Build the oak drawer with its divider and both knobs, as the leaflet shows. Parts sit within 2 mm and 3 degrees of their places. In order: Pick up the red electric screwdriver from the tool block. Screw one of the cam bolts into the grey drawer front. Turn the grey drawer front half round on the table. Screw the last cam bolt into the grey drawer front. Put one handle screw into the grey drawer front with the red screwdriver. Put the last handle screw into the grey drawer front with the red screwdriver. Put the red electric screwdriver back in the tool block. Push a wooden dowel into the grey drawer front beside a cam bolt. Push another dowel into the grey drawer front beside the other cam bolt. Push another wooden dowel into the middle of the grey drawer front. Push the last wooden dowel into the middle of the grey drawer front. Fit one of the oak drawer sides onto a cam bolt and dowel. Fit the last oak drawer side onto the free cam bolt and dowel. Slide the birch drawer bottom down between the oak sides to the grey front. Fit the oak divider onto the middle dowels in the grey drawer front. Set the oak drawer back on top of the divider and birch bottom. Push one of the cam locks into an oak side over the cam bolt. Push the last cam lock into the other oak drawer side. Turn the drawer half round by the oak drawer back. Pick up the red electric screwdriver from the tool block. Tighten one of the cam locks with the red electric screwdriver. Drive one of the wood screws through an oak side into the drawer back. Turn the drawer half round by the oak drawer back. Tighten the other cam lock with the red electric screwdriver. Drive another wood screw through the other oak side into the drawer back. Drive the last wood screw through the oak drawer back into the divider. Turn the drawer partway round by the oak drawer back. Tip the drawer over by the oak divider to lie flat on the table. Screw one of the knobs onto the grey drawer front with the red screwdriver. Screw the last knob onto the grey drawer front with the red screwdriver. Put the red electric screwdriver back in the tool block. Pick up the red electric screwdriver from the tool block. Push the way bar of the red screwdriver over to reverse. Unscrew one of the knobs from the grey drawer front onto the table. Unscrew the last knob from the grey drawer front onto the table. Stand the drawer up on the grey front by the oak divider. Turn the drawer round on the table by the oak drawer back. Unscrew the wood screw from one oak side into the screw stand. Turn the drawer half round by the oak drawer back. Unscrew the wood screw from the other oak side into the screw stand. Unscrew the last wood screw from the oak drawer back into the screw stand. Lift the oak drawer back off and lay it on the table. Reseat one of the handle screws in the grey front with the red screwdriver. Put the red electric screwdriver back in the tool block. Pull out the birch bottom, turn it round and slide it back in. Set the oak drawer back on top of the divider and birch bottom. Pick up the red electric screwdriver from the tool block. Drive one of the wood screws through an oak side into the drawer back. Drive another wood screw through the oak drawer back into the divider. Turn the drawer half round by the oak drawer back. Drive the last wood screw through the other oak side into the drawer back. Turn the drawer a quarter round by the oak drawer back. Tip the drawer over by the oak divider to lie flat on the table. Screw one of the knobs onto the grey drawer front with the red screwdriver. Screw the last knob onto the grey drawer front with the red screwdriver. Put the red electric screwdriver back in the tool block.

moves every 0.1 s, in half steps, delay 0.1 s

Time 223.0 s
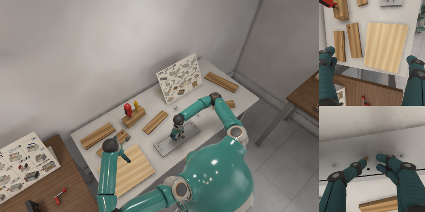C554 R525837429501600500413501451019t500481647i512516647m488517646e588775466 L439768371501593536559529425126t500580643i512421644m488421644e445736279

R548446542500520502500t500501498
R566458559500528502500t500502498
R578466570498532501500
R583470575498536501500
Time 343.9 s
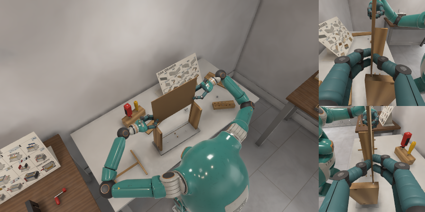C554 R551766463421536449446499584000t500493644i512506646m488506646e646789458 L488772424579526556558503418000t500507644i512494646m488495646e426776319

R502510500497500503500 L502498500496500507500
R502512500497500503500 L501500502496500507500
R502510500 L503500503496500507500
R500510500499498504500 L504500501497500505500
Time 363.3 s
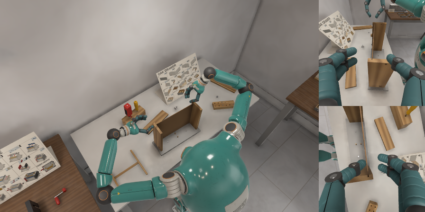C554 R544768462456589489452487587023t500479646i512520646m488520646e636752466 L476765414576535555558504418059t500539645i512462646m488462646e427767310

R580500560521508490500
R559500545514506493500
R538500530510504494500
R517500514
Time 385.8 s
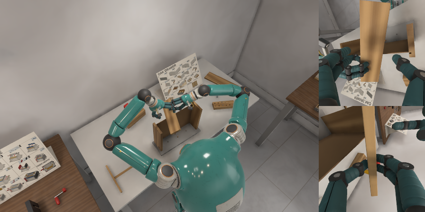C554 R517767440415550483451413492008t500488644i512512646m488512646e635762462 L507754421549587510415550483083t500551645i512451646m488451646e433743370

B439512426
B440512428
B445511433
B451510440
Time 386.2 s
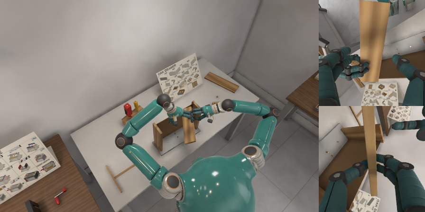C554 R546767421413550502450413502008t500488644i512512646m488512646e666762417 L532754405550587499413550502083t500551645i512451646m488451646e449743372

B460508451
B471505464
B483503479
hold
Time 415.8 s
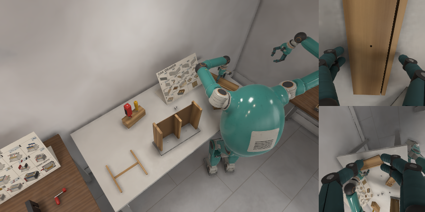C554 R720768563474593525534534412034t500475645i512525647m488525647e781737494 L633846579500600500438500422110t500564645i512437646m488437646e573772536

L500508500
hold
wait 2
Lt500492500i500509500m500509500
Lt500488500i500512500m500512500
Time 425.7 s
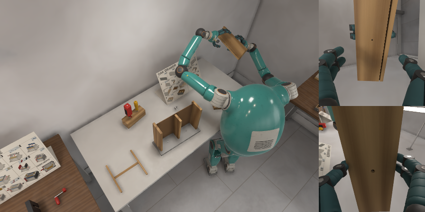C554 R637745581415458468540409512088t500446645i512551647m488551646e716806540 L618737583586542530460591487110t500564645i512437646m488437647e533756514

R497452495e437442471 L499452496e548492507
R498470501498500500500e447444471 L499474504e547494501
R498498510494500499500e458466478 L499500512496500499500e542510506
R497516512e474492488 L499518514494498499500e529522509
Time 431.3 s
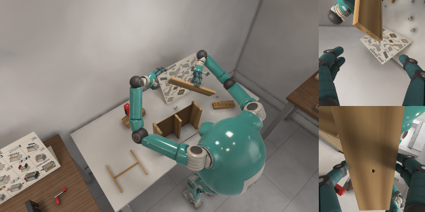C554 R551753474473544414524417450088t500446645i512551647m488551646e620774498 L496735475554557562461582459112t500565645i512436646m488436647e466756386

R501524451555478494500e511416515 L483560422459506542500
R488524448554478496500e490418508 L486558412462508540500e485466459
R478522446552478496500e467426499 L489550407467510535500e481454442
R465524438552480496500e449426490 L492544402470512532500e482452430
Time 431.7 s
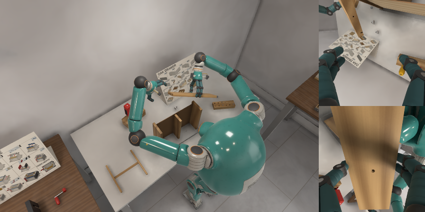C554 R551760464488576436531442425088t500446645i512551647m488551646e623756501 L492749457536585539438553442112t500565645i512436646m488436647e463749379

R456524434552480496500e430428482 L499540399473514527500e486456427
R446524432554480496500e411430469 L506536397478516522500e489468425
R440526431554480496500e402422454 L512534398482516516500e494472421
R436524430552480498500e399426439 L515530403485516511500e497478425
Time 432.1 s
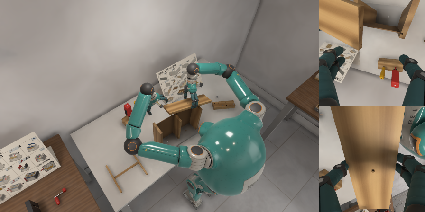C554 R541767450499595470542473413088t500446645i512551647m488551646e608741497 L492758435521596521424529442112t500565645i512436646m488436647e460740363

R439520434546482496500e405434431 L516524413488514507500
R456516453533486498500e432448441 L513518437490510506500
R473510473520492501500e464464463 L509510463495508503500
R490502491e485482484 L506504485
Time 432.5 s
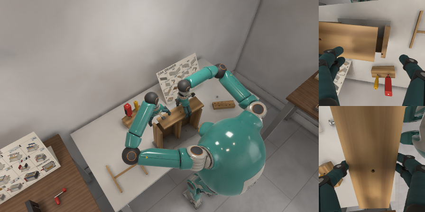C554 R531771440504600498552497415088t500446645i512551647m488551646e588727483 L494762419517598512418521447112t500565645i512436646m488436647e459737349

Re497496497
R500496500500500500500 L500498502498500500500
hold
hold
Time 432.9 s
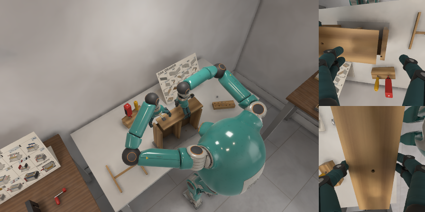C554 R529772439503600503553500415088t500446645i512551647m488551646e586725481 L495763417517598510417520448112t500565645i512436646m488436647e459737348

R498506501498498501500
R496512501495498503500
R494518501495498505500
R494518499497498505500
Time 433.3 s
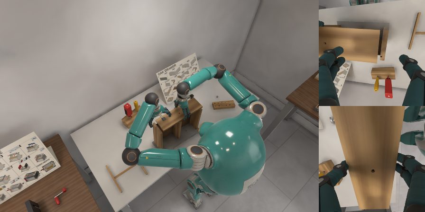C554 R528774439502600501554499416088t500446645i512551647m488551646e586726482 L495763417517598510417520448112t500565645i512436646m488436647e459737348

R496518499
R498516500
hold
R500502500
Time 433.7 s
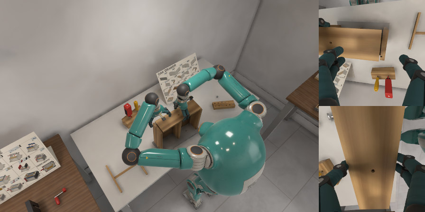C554 R528778438501600500554499416088t500446645i512551647m488551646e586729483 L495763417517598510417520448112t500565645i512436646m488436647e459737348

hold
hold
R498500500
R496500499
hold
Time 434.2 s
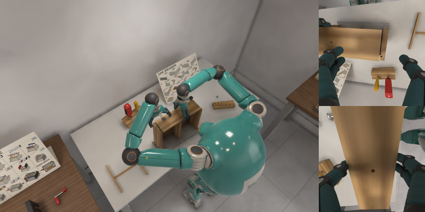C554 R527778438501600500554499416088t500446645i512551647m488551646e586729483 L495763417517598510417520448112t500565645i512436646m488436647e459737348

hold
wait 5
R499498498
hold
R499502498
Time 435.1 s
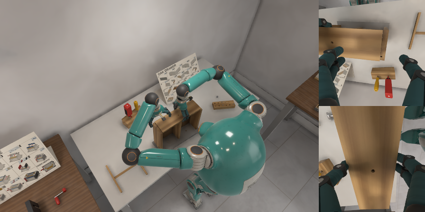C554 R527778438501600500554499416088t500446645i512551647m488551646e586729483 L495763417517598510417520448112t500565645i512436646m488436647e459737348

R499504498
R500506498
hold
R498500500
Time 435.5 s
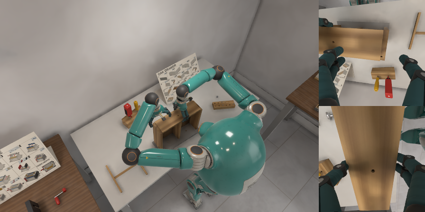C554 R527779438501600500554499416088t500446645i512551647m488551646e585730483 L495763417517598510417520448112t500565645i512436646m488436647e459737348

R498498500
hold
hold
R500496498500498498500
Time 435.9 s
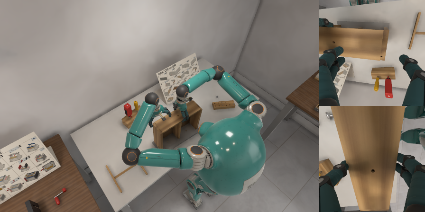C554 R527779438501600500554499416088t500446645i512551647m488551646e585730483 L495763417517598510417520448112t500565645i512436646m488436647e459737348

R500492498
R499492498
R499492498502500500500
R499498498
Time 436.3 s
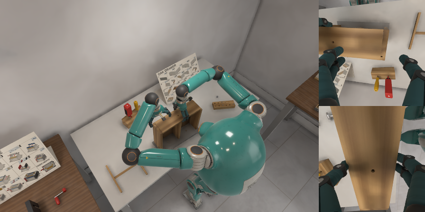C554 R527779438502600500555499416088t500446645i512551647m488551646e585730482 L495763417517598510417520448112t500565645i512436646m488436647e459737348

R500504498
R500508500
R498506500
hold
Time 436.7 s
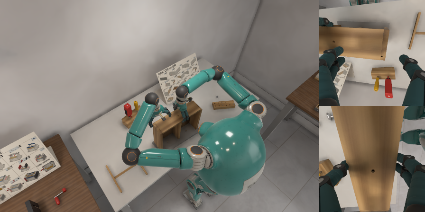C554 R527779438501600501554500416088t500446645i512551647m488551646e585730482 L495763417517598510417520448112t500565645i512436646m488436647e459737348

hold
R500498500
hold
hold
R498502500
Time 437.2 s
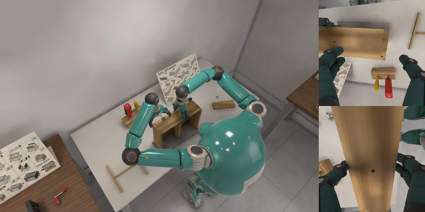C554 R527780438501600501555500416088t500446645i512551647m488551646e585730482 L495763417517598510417520448112t500565645i512436646m488436647e459737348

R498504500498500501500
R500508502497500503500
R501508502497500505500
R502508500497500503500
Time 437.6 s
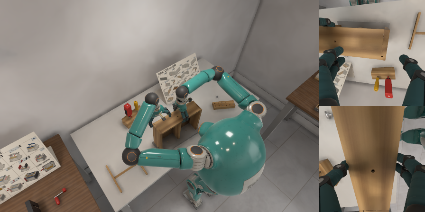C554 R527781438500600500554500416088t500446645i512551647m488551646e585731483 L495763417517598510417520448112t500565645i512436646m488436647e459737348

R502506500497500503500
hold
hold
hold
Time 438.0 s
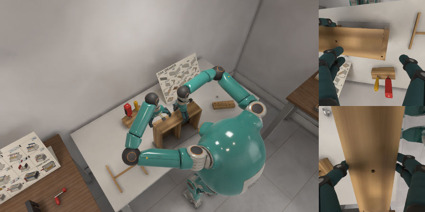C554 R527782438497600498554500416088t500447645i512551647m488551646e587733484 L495763417517598510417520448112t500565645i512436646m488436647e459737348

Rt500528498i500478499m500478499
Rt500499500i500500501m500500501
R500500500t500499500i500501500m500501500
Rt500498500i500502500m500502500
Rt500497500i500503500m500503500
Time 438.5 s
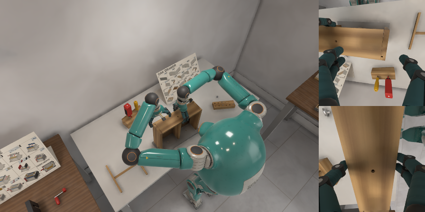C554 R527782438498600498554500416093t500444645i512554647m488554647e587733484 L495763417517598510417520448112t500565645i512436646m488436647e459737348

Rt500492500i500507500m500507500
Rt500491500i500510500m500510500
Rt500495500i500506500m500506500
Rt500499500
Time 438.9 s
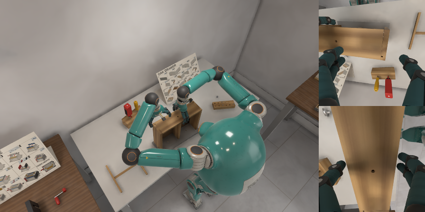C554 R527782438498600498554499416106t500437645i512560647m488560647e587733484 L495763417517598510417520448112t500565645i512436646m488436647e459737348

Rt500501500
Rt500501500
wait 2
R500488500 L504502501502508500500t500496500i500504500m500503500
R502474500t500504501i500497500m500496500e505480497 L507506504503520503500t500487500i500512500m500511500
R507460504500500502500t500512501i500489500m500489500e514474501 L515510508507538504500i500513500m500512500
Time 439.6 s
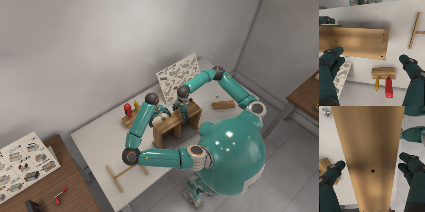C554 R527782438498600498554499416109t500437645i512562647m488562647e587732484 L495763417517598510416520450111t500565645i512437646m488437647e459737348

R516454510497500505500t500511500i500489500m500489500e528478513 L520514511509552506500t500491500i500512500m500511500
R534470520491500512500t500508500i500489500m500489500e555498536 L523516514509558506500t500495500i500513500m500512500
R551492528487500520500t500505500i500489500m500489500e580516552 L523516516511562507500t500496500i500513500m500512500
R547504525490502518500t500504500i500489500m500488500 L525516516511562507500t500495500i500512500m500512500
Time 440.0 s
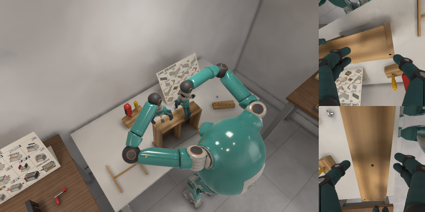C554 R530774440493600495554500416086t500448646i512551647m488551647e593729487 L499766419517598510403518483084t500552645i512452646m488451647e459740352

R531508516493502511500t500505500i500489500m500488500 L525518514511562507500t500493500i500512500m500512500e500502518
R513504507t500507500i500488500m500488500 L522518511511564507500t500491500i500512500m500512500e501496515
Rt500508500i500488500m500488500 L522516511511564507500t500491500i500512500m500512500
Rt500509500i500488500m500488500 L523516514511562507500t500490500i500512500m500512500
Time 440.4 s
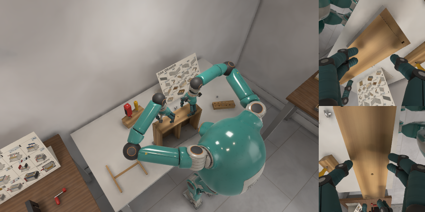C554 R538775444484598490554500416068t500453646i512538647m488537647e605732494 L504770423516598510405513530062t500545645i512467646m488465647e459742357

Rt500509500i500488500m500488500 L523516514511560507500t500488500i500506500m500511500
Rt500512500i500489500m500493500 L522516511509560506500t500488500i500505500m500506500
Rt500512500i500494500m500494500 L522516511509556506500t500488500i500504500m500504500
Rt500513500i500496500m500496500 L516512510507542504500t500498500i500501500
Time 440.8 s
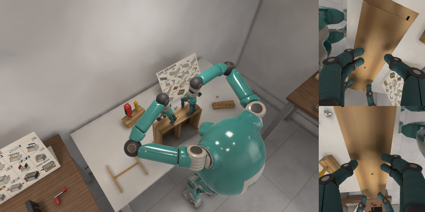C554 R538775444484598490554500416046t500463646i512526647m488525647e605732494 L508773425516598511425505566040t500534646i512477646m488477647e459746363

Rt500505499i500495499m500495499 L509506506506526501500t500491498i500509498m500510498
Rt500518494i500484495m500484495 L503502503502512500500t500497500i500501500m500501500
Rt500504499i500497499m500498499 Lt500496500
Rt500515495i500492497m500491497 L500500500500500500500t500494499i500503499m500502499
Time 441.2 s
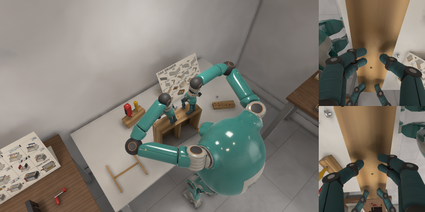C554 R538775444484598490554500416022t500478645i512516646m488517646e605732494 L511775427517598511446500584023t500523645i512483646m488483646e460749367

Rt500496502i500508502m500507502 Lt500498500i500498500m500498500
R500502500t500495502
R500506500 L500504500i500497501
R500510498 L500510500
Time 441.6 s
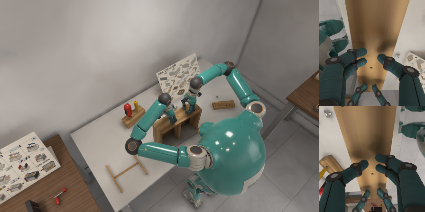C554 R538775444484598490554500416017t500482644i512517646m488516645e605732494 L511775427517598511446500584022t500520645i512481646m488481646e460749367

R500512498 L500514500
R500514500 L500514498
R500514500 L500514500
R500514500 L500514500
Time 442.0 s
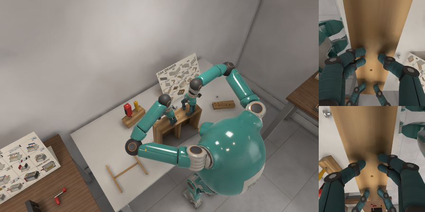C554 R538777443484598490554500416024t500479645i512520646m488519646e605733495 L511777427517598511446500584023t500521645i512480646m488480646e459750366

R500516502 L500516500
R499518504 L500518502
R499518504500500500500i500503502 L497518503
Rt500501500i500504503 Lt500497500m500502500
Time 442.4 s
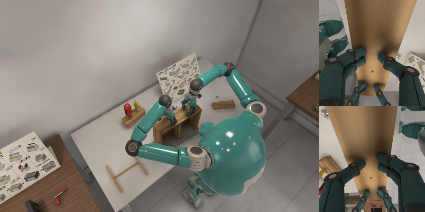C554 R538778443484598489554500416023t500479645i512518644m488519646e605734495 L512778426517598511446500584023t500521645i512482644m488480646e460751366

Rt500506498i500499501m500496499 Lt500492498i500503501m500506499
Rt500512496i500495500m500491497 Lt500487496i500507500m500510497
Rt500516494i500492499m500488496 Li500508499m500509497
R497516505t500510496m500492497 L497518503t500496499i500505501m500503499
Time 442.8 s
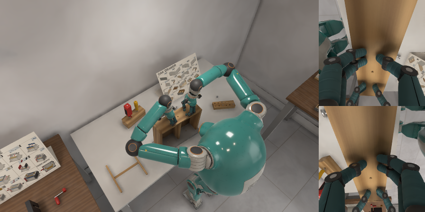C554 R538778443484598489554499416015t500484643i512516643m488516645e605735495 L512779426517598510446501584013t500514643i512483643m488485645e459751366

R496518509t500490504i500506505m500508503 L495520505t500511504i500495505m500492503
R496520509i500509506 L494522507i500493506
Ri500510507 Lt500512504i500491507
R495502505500500500500t500492503i500511507 L495502505500500500500t500512504i500490507
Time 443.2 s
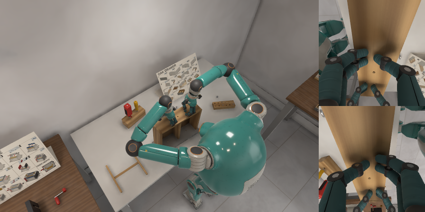C554 R538779442484598489554500416012t500486643i512515642m488516646e605735495 L512779426517598510446500584010t500512643i512485642m488484646e460751366

Rt500491503i500512507 Lt500514504i500489507m500496500
Rt500495501i500512506 Lt500510502i500489506m500498500
Rt500499500 Lt500503501i500490505
Rt500501500i500510504 Lt500498499i500491504
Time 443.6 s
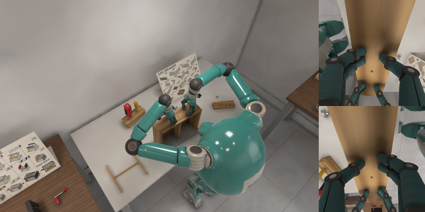C554 R538778443484598489554499416025t500477646i512519646m488520647e604734495 L511778427516598509446501584027t500525646i512481646m488480647e459750367

Rt500502500 Lt500496499
R498502500 L500502500t500496499i500489503
R498488500i500512503 L500488500e501486496
R500474500 L500476500e502466492
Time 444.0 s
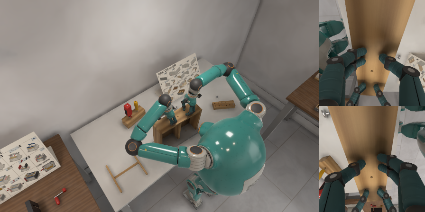C554 R538777443484598489554499416024t500479646i512519648m488520647e604734495 L511777426516598510446501584025t500522646i512481648m488480647e459750366

R502464500i500501499 L500466500i500499500e502460492
R502474500i500494498 L502474500i500506498
Ri500492497 Li500507497
Ri500494498
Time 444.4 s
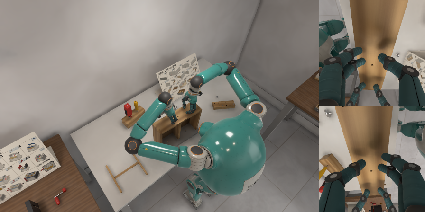C554 R538771443483598489554500416027t500479646i512526649m488520647e605731494 L512772426516598510446500584027t500521646i512474649m488480647e460744366

Li500503499
hold
hold
hold
R500504500 L500504500
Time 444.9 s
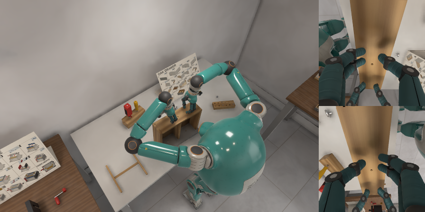C554 R538771443483598489554500416024t500479646i512521647m488520647e605731494 L512771426516598510446500584024t500521646i512480647m488480647e460744366

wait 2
R500502500
Lt500503501i500497501m500497501
Lt500517505i500483504m500483504
Lt500535505i500464504m500467504
